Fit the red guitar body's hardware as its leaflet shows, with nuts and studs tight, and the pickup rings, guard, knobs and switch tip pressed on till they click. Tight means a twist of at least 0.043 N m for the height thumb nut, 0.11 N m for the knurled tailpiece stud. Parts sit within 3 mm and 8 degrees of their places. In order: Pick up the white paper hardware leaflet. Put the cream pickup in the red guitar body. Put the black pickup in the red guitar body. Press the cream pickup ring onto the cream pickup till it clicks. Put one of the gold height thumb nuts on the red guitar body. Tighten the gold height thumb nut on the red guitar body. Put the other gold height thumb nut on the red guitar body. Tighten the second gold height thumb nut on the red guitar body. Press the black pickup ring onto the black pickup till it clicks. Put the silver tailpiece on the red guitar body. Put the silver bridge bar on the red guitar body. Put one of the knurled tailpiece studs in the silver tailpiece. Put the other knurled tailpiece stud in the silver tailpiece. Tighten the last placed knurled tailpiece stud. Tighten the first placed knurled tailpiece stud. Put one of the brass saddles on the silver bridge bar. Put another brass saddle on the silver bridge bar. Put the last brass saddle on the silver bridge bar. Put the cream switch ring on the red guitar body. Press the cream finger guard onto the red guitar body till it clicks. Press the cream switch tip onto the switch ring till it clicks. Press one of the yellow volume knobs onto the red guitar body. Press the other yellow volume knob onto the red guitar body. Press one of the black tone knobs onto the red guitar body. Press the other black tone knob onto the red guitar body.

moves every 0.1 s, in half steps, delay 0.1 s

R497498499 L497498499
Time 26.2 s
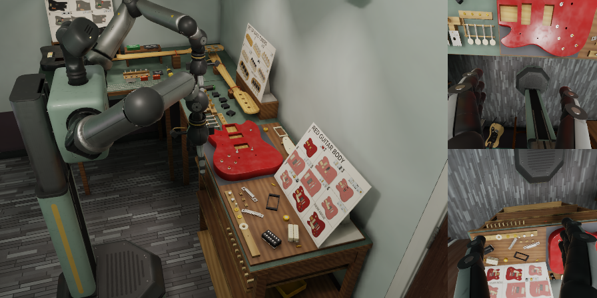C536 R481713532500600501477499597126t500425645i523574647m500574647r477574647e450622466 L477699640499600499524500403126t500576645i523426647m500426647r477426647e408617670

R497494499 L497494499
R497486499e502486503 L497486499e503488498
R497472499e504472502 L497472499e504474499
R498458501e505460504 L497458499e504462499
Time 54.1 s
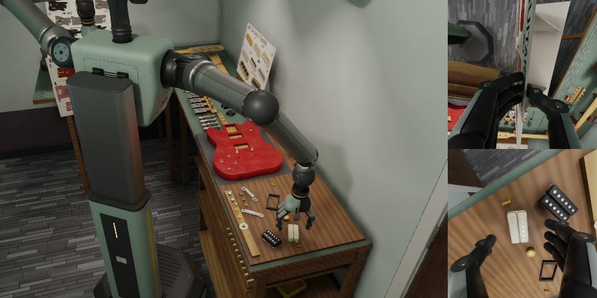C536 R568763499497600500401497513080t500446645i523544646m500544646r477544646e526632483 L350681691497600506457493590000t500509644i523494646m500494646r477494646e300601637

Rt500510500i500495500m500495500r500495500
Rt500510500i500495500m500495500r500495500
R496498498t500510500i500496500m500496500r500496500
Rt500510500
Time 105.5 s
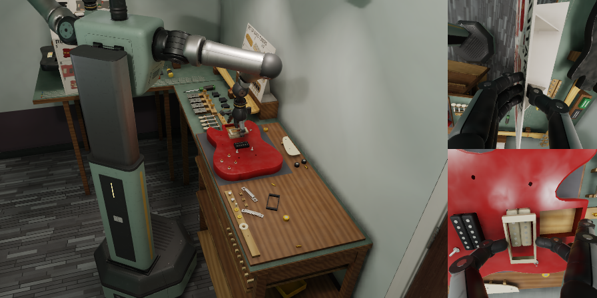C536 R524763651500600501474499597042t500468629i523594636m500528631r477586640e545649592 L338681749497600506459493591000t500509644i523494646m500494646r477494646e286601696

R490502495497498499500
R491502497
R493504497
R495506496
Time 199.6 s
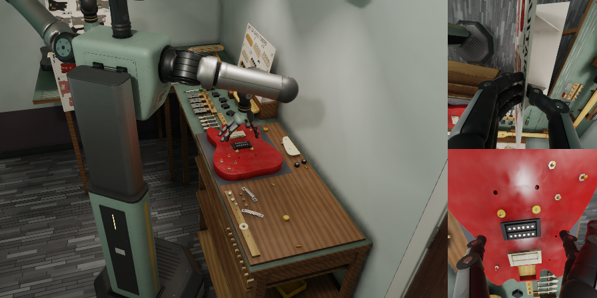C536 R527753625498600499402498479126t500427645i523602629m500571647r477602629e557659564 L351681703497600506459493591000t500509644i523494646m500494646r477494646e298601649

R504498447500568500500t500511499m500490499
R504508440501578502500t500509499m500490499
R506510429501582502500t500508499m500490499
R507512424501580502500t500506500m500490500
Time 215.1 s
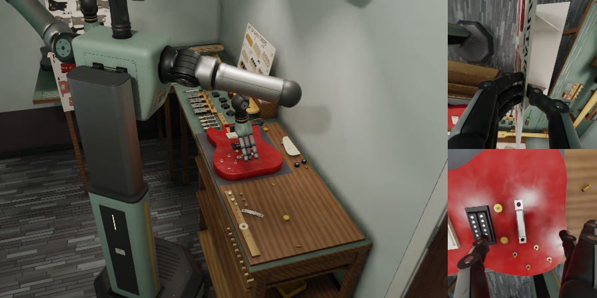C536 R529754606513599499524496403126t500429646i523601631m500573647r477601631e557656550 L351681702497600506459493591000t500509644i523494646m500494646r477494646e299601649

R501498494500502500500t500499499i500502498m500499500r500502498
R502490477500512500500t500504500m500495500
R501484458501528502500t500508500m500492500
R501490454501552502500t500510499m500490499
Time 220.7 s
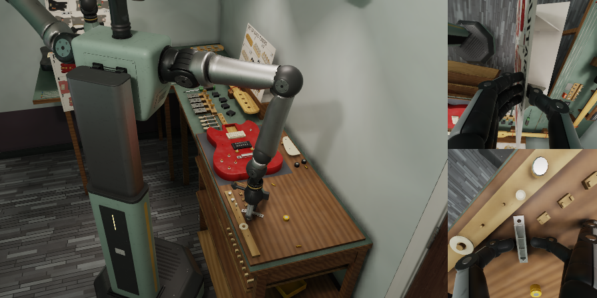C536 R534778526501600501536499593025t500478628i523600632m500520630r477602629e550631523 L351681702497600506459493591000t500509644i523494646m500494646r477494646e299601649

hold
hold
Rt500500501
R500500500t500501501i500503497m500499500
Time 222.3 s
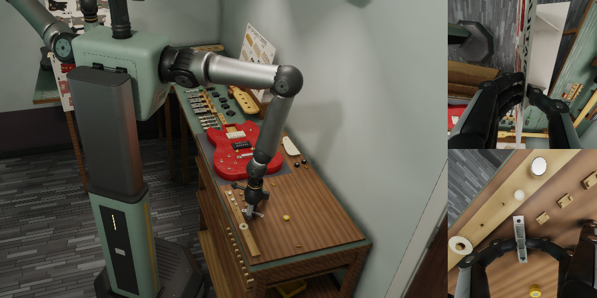C536 R534778526501600502536498593012t500483628i523598633m500512630r477598633e550631523 L351681702497600506459493591000t500509644i523494646m500494646r477494646e299601649

R498498497i500494505r500494505
Rt500503499r500494505
R499494496
R499490496
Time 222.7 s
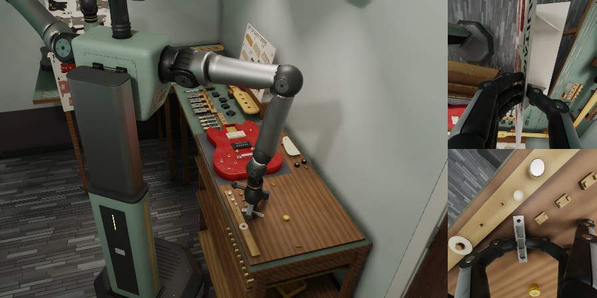C536 R534777527501600502536498593011t500483629i523595636m500512630r477595636e550630523 L351681702497600506459493591000t500509644i523494646m500494646r477494646e299601649

R498482497
R499474498
R500442500
R501408504
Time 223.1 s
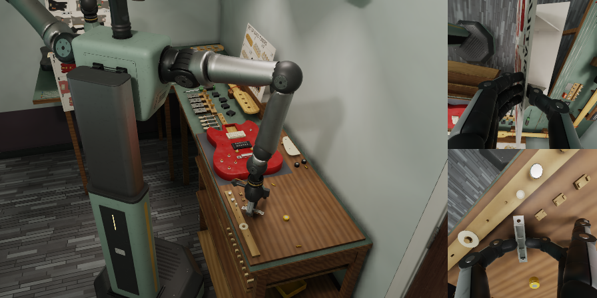C536 R534772526501600501536498593011t500483629i523591639m500512630r477592638e548626521 L351681702497600506459493591000t500509644i523494646m500494646r477494646e299601649

R498404530500492500500
R496426567500484500500
R498458599500480500500 Li500514493m500514493
R501484612500478500500
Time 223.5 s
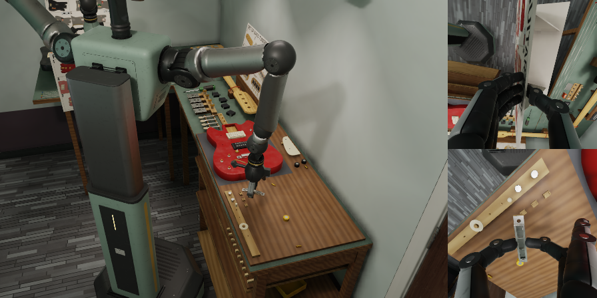C536 R534755536501600502530498596011t500483629i523591639m500512630r477592638e541609517 L350681702497600506459493591000t500509644i523494646m500494646r477494646e299601649

R500498617500476500500
R501500621500474500500
R499498615500476500500
R500498617500476500500
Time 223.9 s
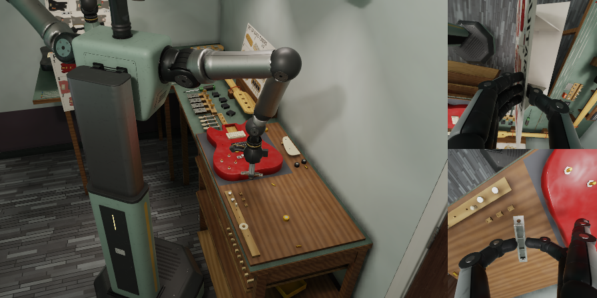C536 R534754563500600501512499599011t500483629i523591639m500512630r477592638e546616521 L351681702497600506459493591000t500509644i523494646m500494646r477494646e299601649

R499498620500476500500
R499498620500478500500
R501498619502478499500
R500500617502476499500
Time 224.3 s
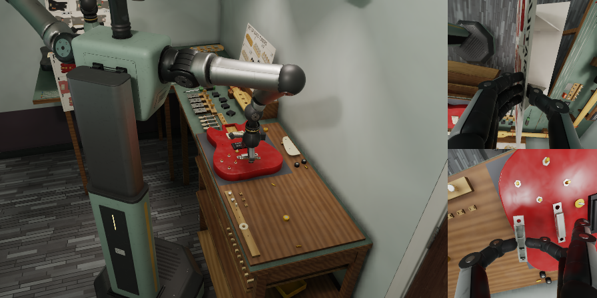C536 R534754589499600502495498600011t500483629i523591639m500512630r477592638e554634531 L351681702497600506459493591000t500509644i523494646m500494646r477494646e299601649

R499502620500474500500
R499504615499472498500e511586593
R498520588499480498500
R498536549
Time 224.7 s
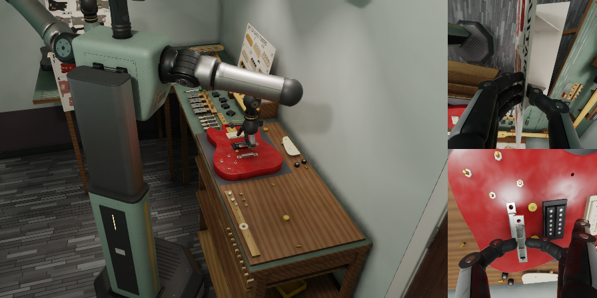C536 R534755615499600502475498597011t500483629i523591639m500512630r477592638e557653548 L351681702497600506459493591000t500509644i523494646m500494646r477494646e299601649

R498532518
R499512503
hold
hold
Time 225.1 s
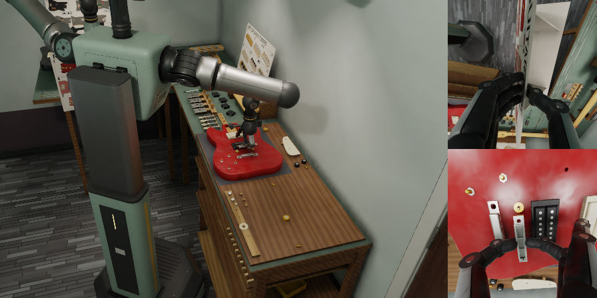C536 R533760619499600501474499597011t500483629i523591639m500512630r477592638e557659555 L351681702497600506459493591000t500509644i523494646m500494646r477494646e298601649

hold
hold
R498500497
R493500497502500499500
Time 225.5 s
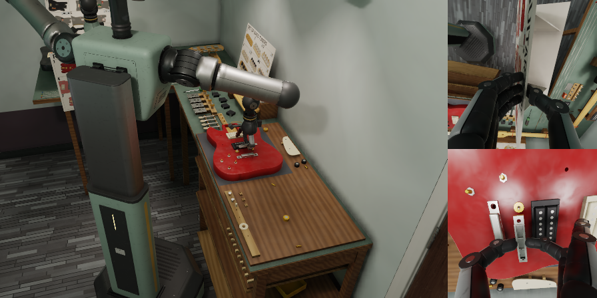C536 R533760619499600501474499597011t500483629i523591639m500512630r477592638e557659555 L351681702497600506459493591000t500509644i523494646m500494646r477494646e299601649

R491502497
R488502496
R488502496502500499500
R489502498
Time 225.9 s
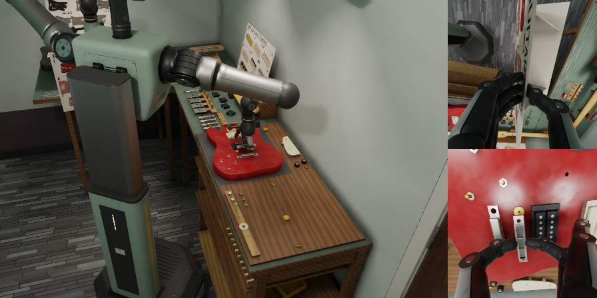C536 R531761619500600502474498597011t500483629i523591639m500512630r477592638e556660555 L351681702497600506459493591000t500509644i523494646m500494646r477494646e299601649

R491504497
R496506498
R499508498
R501508497
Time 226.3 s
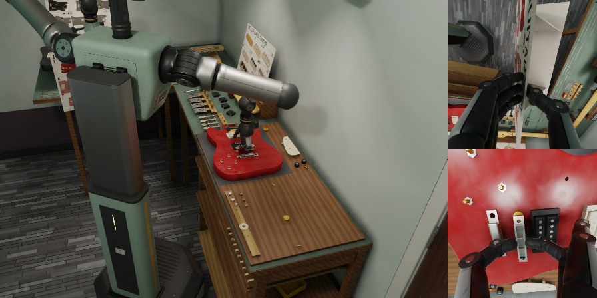C536 R530762619500600502474498597011t500483629i523591639m500512630r477592638e556660555 L351681702497600506459493591000t500509644i523494646m500494646r477494646e299601649

R498510497
R499510498
R499510498
R501506497
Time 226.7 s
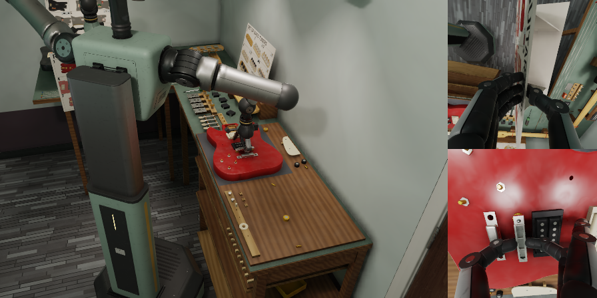C536 R530765619500600502474498597011t500483629i523591639m500512630r477592638e556662555 L351681702497600506459493591000t500509644i523494646m500494646r477494646e299601649

R499498498
hold
hold
hold
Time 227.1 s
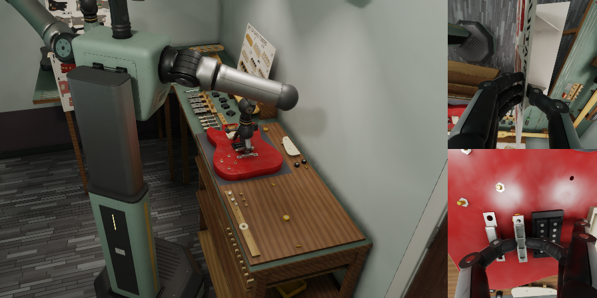C536 R530765619500600502474498597011t500483629i523591639m500512630r477592638e556662556 L351681702497600506459493591000t500509644i523494646m500494646r477494646e299601649

hold
hold
Rm500495497
R501500497t500501500m500498499
Rt500499500i500501500m500500501
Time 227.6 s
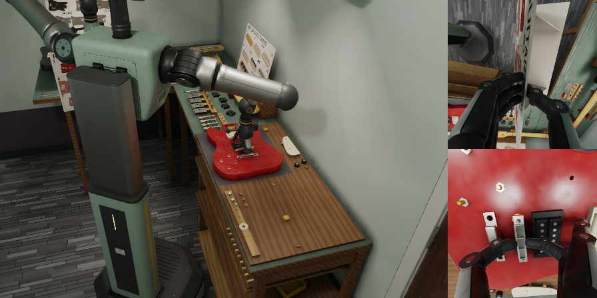C536 R530765619500600502474498597011t500483629i523591639m500512630r477592638e556662556 L351681702497600506459493591000t500509644i523494646m500494646r477494646e299601649

Rm500501500
Rt500499500
Rt500499500i500500501m500501499
Rt500498500i500498502m500502500
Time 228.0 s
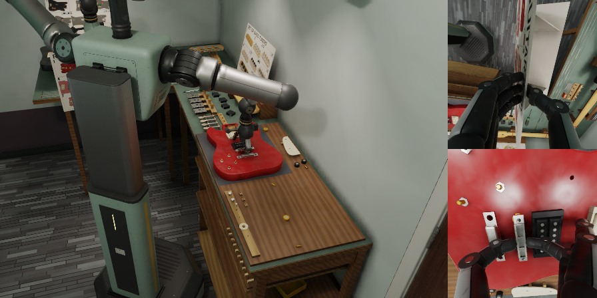C536 R530765619500600502474498597013t500482629i523591638m500513631r477592638e556662556 L351681702497600506459493591000t500509644i523494646m500494646r477494646e299601649

Rt500493501i500501499m500506500r500501499
Rt500492501i500506495m500507500r500506495
Rt500493501i500508494r500508494
Rt500494500i500509493r500508493
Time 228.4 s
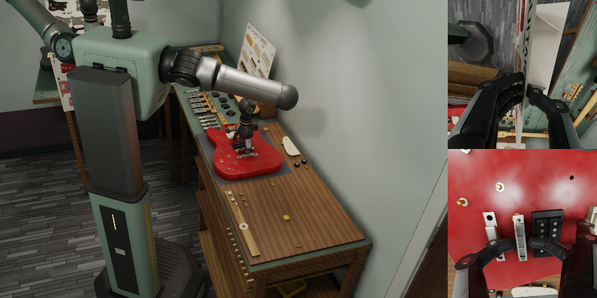C536 R530765619500600502474498597024t500477629i523593637m500519630r477594636e556662556 L351681702497600506459493591000t500509644i523494646m500494646r477494646e299601649

Ri500507494r500506495
hold
R501496497t500498501
R501488497t500499502r500501499
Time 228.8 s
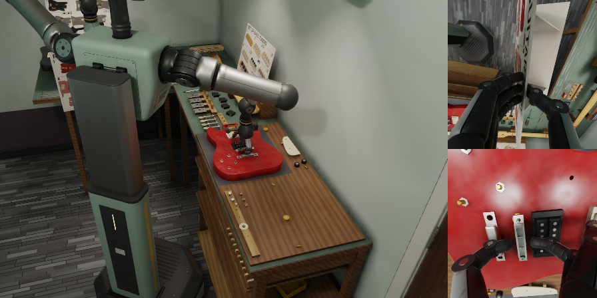C536 R530765619500600502474498597028t500474628i523601630m500520630r477602630e556662556 L350681702497600506459493591000t500509644i523494646m500494646r477494646e299601649

R501478497i500501499
R499466498t500503500
R499458498t500504500
R501454497t500504500
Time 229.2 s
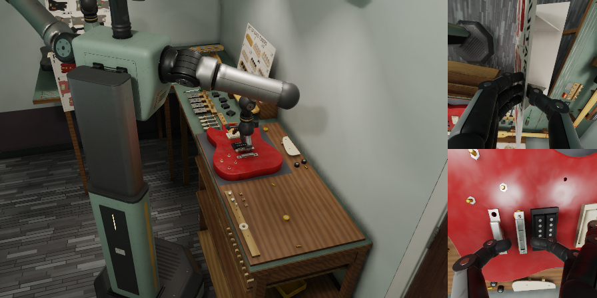C536 R530761618500600502474498597029t500474629i523602629m500520630r477602629e556660555 L351681702497600506459493591000t500509644i523494646m500494646r477494646e299601649

R501466497
hold
hold
hold
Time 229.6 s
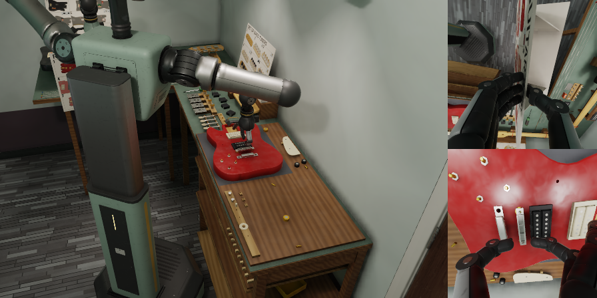C536 R530754618500600502474498597025t500478629i523602629m500520630r477603629e557657554 L351681702497600506459493591000t500509644i523494646m500494646r477494646e299601649

Rt500498503m500503503
Rt500487512m500515512
Rt500467517m500534517
Rt500455513m500543513
Rt500463505m500537503
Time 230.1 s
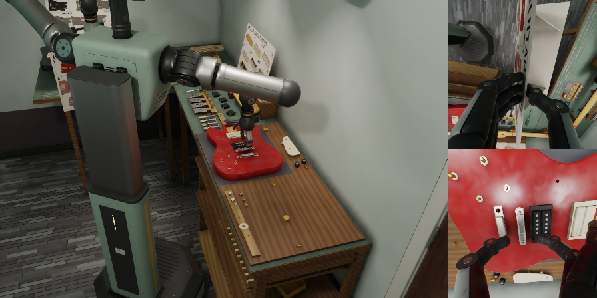C536 R530754618500600502474498597054t500465641i523602629m500537643r477603629e557657554 L351681702497600506459493591000t500509644i523494646m500494646r477494646e299601649

hold
Rt500488497m500509498
hold
Rt500496499
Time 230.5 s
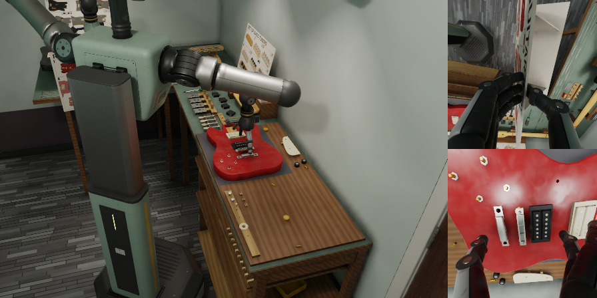C536 R530754618500600502474498597126t500428646i523602629m500573647r477603629e557657554 L351681702497600506459493591000t500509644i523494646m500494646r477494646e299601649

Rt500499499m500499500
R497492488t500506500m500495500
R492482474t500510500m500492500
R487484454502490499500t500511500m500491500
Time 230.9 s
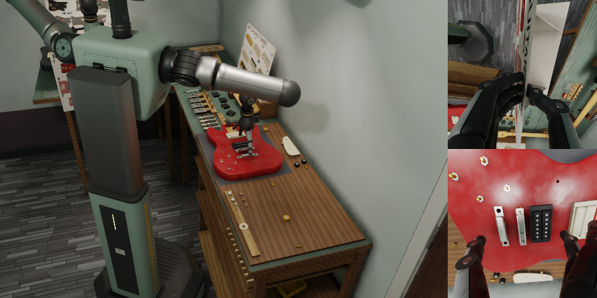C536 R530754618500600502474498597126t500427645i523602629m500572647r477603629e557657553 L351681702497600506459493591000t500509644i523494646m500494646r477494646e299601649

R481496438503478501500t500510500m500490500
R479506428501472502500t500508500m500490500
R479508428501474502500t500506500m500489500
R480510429501476502500t500505500m500489500
